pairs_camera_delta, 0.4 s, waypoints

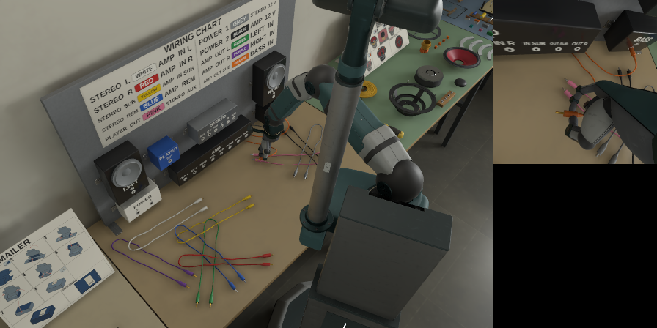R 73 -16 1663, -12 94 31, 8 -30 95, 0, tips 17 35 106, 26 55 108, 6 45 63. Base. Camera 1326, 0 -64 -77

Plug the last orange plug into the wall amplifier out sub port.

position x=-19 y=-15 z=+10 rotation rx=+5.1 ry=+8.7 rz=+24.2 grip=+1 thumb thumb_x=+3 thumb_y=+10 thumb_z=-6 index index_x=-6 index_y=-8 index_z=-5 middle middle_x=+0 middle_y=+0 middle_z=+0 | base forward=+0 left=+0 turn_left=+0.0
